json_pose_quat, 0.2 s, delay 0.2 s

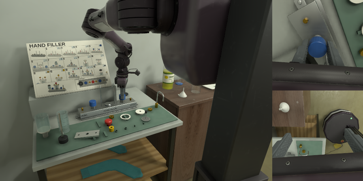R 420 -333 362, -1 0 -100, -96 -26 1, 110. L 568 149 81, 0 0 -100, -92 38 0, 37. Camera -404 382 531, 88 -28 -39, -31 -95 1
{"right": {"position": [0.420, -0.333, 0.362], "rotation": [0.000, 0.795, -0.607, -0.004], "gripper": 0.110}, "left": {"position": [0.568, 0.149, 0.081], "rotation": [0.001, -0.555, 0.832, 0.000], "gripper": 0.037}}

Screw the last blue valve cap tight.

{"right": {"position": [0.420, -0.332, 0.362]}, "left": {"position": [0.566, 0.151, 0.082], "rotation": [0.000, -0.358, 0.934, 0.000], "gripper": 0.052}}
